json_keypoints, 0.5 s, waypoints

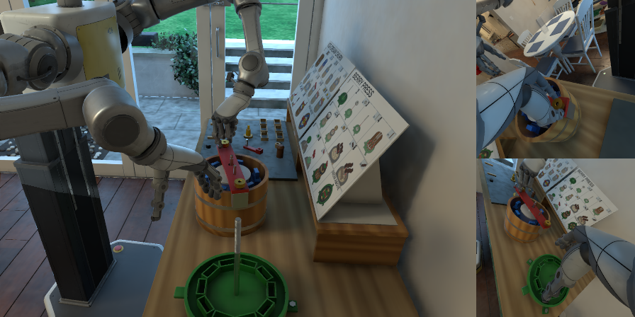R 461 -408 1056, 0 0 -100, 68 73 0, 104, tips 9 -10 133, 25 112 135, 6 113 135, -11 113 131. L 474 -14 990, 1 0 -100, 53 85 1, 12, tips 16 -32 133, 16 -72 136, 7 -49 68, -11 -47 61. Base. Camera 637 -931 1463, -11 86 -50, 99 14 2
{"right": {"points": [460.8, -408.6, 1176.3, 418.6, -453.5, 1056.3, 503.1, -363.2, 1056.4], "thumb": [8.7, -10.1, 133.0], "index": [24.9, 112.3, 134.9], "middle": [6.5, 112.7, 135.3], "ring": [-11.4, 113.2, 131.3]}, "left": {"points": [473.6, -14.3, 1109.7, 483.0, -0.5, 989.8, 466.0, -27.8, 989.6], "thumb": [15.6, -31.9, 133.4], "index": [15.9, -71.7, 135.9], "middle": [6.9, -48.7, 67.8], "ring": [-11.2, -46.6, 60.5]}, "base": [0.0, 0.0, 0.000]}

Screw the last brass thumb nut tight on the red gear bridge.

{"right": {"points": [460.2, -409.6, 1176.2, 419.0, -453.3, 1055.3, 503.8, -363.2, 1057.2], "thumb": [8.8, -9.9, 133.1], "index": [24.9, 112.2, 134.9], "middle": [6.5, 112.7, 135.4], "ring": [-11.4, 113.1, 131.4]}, "left": {"points": [474.2, -16.0, 1109.9, 486.1, 3.0, 990.0, 463.1, -34.3, 989.8], "thumb": [13.8, -21.6, 133.4], "index": [16.0, -79.6, 134.9], "middle": [6.9, -47.7, 72.3], "ring": [-11.2, -45.6, 65.0]}, "base": [0.0, -0.1, 0.000]}
